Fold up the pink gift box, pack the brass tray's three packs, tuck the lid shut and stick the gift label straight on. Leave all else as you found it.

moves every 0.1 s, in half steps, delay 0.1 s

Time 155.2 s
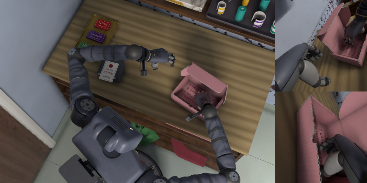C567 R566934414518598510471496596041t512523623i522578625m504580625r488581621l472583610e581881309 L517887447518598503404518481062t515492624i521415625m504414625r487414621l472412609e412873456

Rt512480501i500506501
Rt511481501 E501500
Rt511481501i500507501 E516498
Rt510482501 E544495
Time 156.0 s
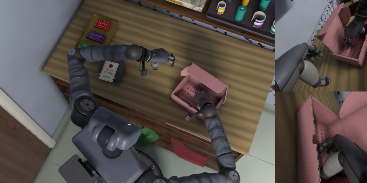C567 R566934414519598508471498596054t518510624i521579626m504580625r488581621l472583610e581880310 L517887447518598503404518481062t515492624i521415625m504414625r487414621l472412609e412873456

Rt505492500
Rt503495500i500508500
Rt502499500i501508500
Rt501502501
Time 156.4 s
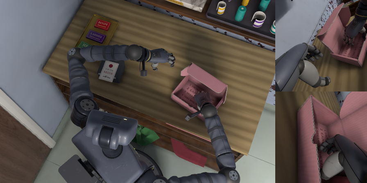C567 R566934413519598507472499596063t520503624i520580625m504580625r488581621l472583610e581880310 L517887447518598503404518481062t515492624i521415625m504414625r487414621l472412609e412873456

Rt500504501
Rt499506501
Rt498508501i502507501
R509542494t497510501 L507500504e496490501
R509528494t496511501e496498491 L508486506e498474501
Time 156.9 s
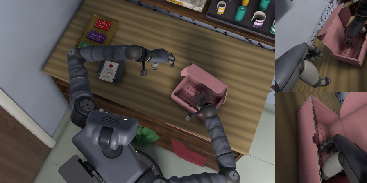C567 R566934413519598506472499596062t520504624i520581625m504580625r488581621l472583610e581880310 L517887447518598503404518481062t515492624i521415625m504414625r487414621l472412609e412873456

R507510496t495512501i502505501e496482491 L506470507e500462500
R506490498t495512500e497470495 L503460505e500456500
R504472499t497506499i501502500e497464497 L501458502e500456500
R500466500t500499499i500497499e499464498 L499466498e500462500
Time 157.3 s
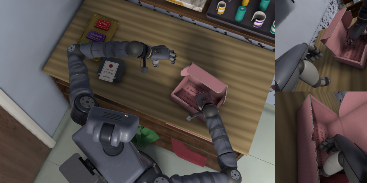C567 R567932412518598506472500596052t515517625i522586626m504580625r488581621l472583610e581876309 L518879448517598503403517481062t515492624i521415625m504414625r487414621l472412609e412866456

R498480499t500496499i499494499e499480498 L499484496
R500496500t501496500 L500498500
hold
hold
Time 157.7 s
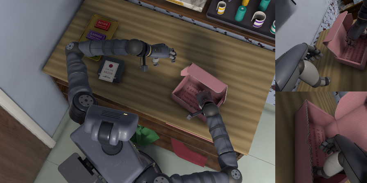C567 R567929412518598506472499596052t515514624i521581625m504580625r488581621l472583610e580871309 L518876447517598503403518481062t515492624i521415625m504414625r487414621l472412609e411860456

hold
R498480499502500499500t500497500i500502500m500503500r500503500l500502500 L463512534501488502500
R497458497506502500500t500499500i499500500m500501500r500501500l500500499 L428528572499476502500
R492428494515508502500 L411534587499472502500
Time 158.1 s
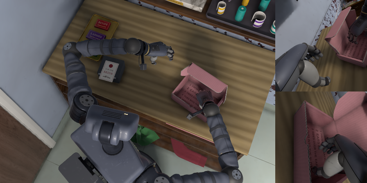C567 R567926412518598507472498596055t515512624i521581625m504582625r487582621l472584610e581871309 L513878453516599504405517475062t515492624i521415625m504414625r487414621l472412609e408860456

R486410487522514507500t500501500r500498500l500499500 L410532583499470502500i500499500
R487424466518528512500t500506500i500497500m500499500 L410534575499470502500
R489450443509540518500t500501500i501500500m500500501 L408534569497470503500t500501500m500499500r500499500l500499500
R493470432502548522500i501500500m500499500 L403534563497470505500i500499500
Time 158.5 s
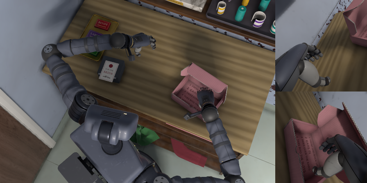C567 R564909407514598517489484598051t515515624i520580625m504581625r488581621l472583609e583868300 L493886470514599506412515454062t515492624i521414625m504414625r487414621l472412609e387851448

R500480428497548521500 L397536556499468504500t500502500m500498500r500498500l501499500
R522488424494542518500e500488436 L391536549499468504500i500499500m500499500l501499500
R548494421493536514500e500476428 L389536541497468505500t500502500i500498500m500498500r500498500l500498499
R569496424494528508500 L389536535497468503500m500499500
